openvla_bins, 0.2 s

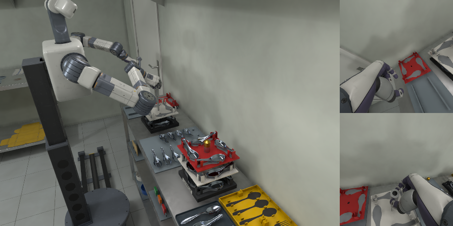R -89 -166 1578, 13 53 84, 98 4 -18, 12, tips 15 30 124, 16 68 125, 6 45 62, -10 43 56, -22 42 51. L -253 -285 1784, 5 89 46, -90 24 -36, 19, tips 15 -23 124, 15 -71 125, 6 -44 74, -10 -40 66, -22 -39 59. Base. Camera 847, -5 -89 -46

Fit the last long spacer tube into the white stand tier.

128 132 130 128 128 128 0 128 128 128 128 128 128 128 128 128 128 128 128 128 128 128 128 128 128 128 128 128 51 128 128 128 128 128 128 128 128 128 128 128 128 128 128 128 128 128 128
